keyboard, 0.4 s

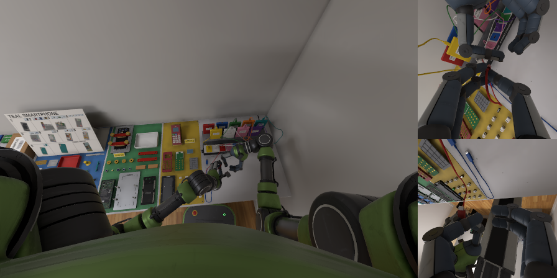R 102 798 249, -46 76 -45, 88 34 -33, 13, tips 0 -16 129, 12 15 130, -12 14 131. L 54 779 254, 26 59 76, 45 63 -64, 0, tips 0 4 143, 12 -9 146, -12 1 143. Base. Head 3 62. Camera 953, 0 88 47, 100 0 0

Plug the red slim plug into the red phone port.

R> d32 f8 s31 i5 e3 l4 x1 L> d8 r48 w48 k10 q12 l2
